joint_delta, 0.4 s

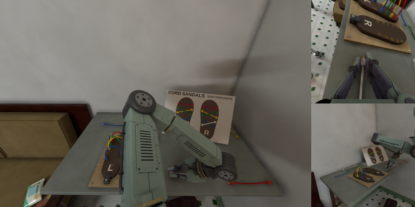R joints -20 109 112 134 89 105 148, 538 -59 30, 22 66 -72, 94 6 35, 12. Torso joints 618. Base. Camera 245 6 609, 84 6 -54, 7 -100 0

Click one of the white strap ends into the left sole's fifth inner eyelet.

R413566411527460495486488 B500500500
